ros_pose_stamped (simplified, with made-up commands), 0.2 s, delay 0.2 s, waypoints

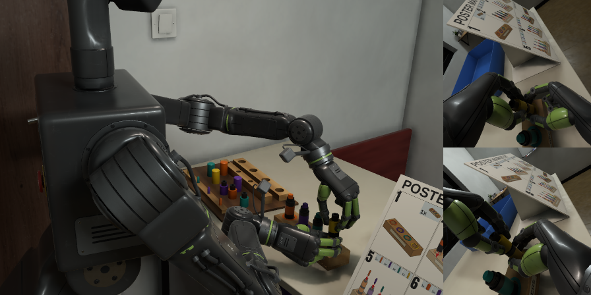R 528 28 822, 95 12 -27, 12 -99 0, 17, tips 14 30 124, 23 62 125, 6 62 125, -10 43 56, -22 42 51. L 531 29 866, 0 1 -100, -47 88 1, 17, tips 15 -30 124, 23 -61 125, 7 -64 125, -9 -41 57, -21 -41 52. Base. Camera -63 -747 1405, 35 87 -36, 93 -37 2
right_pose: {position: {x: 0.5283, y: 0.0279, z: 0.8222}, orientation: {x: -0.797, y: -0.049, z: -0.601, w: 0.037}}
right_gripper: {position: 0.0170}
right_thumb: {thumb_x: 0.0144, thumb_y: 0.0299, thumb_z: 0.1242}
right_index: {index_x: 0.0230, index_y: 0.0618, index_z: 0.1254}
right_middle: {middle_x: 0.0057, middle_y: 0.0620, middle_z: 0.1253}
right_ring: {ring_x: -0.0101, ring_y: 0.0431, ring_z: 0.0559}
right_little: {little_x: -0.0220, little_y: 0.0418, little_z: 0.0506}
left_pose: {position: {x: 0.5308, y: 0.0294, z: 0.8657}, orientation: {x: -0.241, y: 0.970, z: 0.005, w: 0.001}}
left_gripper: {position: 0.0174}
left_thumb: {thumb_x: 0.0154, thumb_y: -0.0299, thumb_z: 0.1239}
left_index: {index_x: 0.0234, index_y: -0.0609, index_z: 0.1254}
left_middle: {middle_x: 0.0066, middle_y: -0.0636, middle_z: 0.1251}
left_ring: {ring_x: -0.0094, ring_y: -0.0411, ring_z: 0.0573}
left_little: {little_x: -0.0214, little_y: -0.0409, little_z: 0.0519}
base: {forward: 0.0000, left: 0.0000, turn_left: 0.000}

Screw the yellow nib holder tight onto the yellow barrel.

right_pose: {position: {x: 0.5285, y: 0.0275, z: 0.8220}, orientation: {x: -0.797, y: -0.053, z: -0.600, w: 0.039}}
right_gripper: {position: 0.0023}
right_thumb: {thumb_x: 0.0182, thumb_y: 0.0600, thumb_z: 0.1120}
right_index: {index_x: 0.0207, index_y: 0.0450, index_z: 0.1197}
right_middle: {middle_x: 0.0052, middle_y: 0.0472, middle_z: 0.1183}
right_ring: {ring_x: -0.0102, ring_y: 0.0433, ring_z: 0.0558}
right_little: {little_x: -0.0210, little_y: 0.0400, little_z: 0.0520}
left_pose: {position: {x: 0.5315, y: 0.0303, z: 0.8654}, orientation: {x: 0.132, y: 0.991, z: 0.002, w: -0.001}}
left_gripper: {position: 0.0029}
left_thumb: {thumb_x: 0.0160, thumb_y: -0.0442, thumb_z: 0.1198}
left_index: {index_x: 0.0220, index_y: -0.0531, index_z: 0.1230}
left_middle: {middle_x: 0.0063, middle_y: -0.0558, middle_z: 0.1221}
left_ring: {ring_x: -0.0103, ring_y: -0.0427, ring_z: 0.0556}
left_little: {little_x: -0.0215, little_y: -0.0420, little_z: 0.0505}
base: {forward: -0.0004, left: 0.0006, turn_left: 0.001}
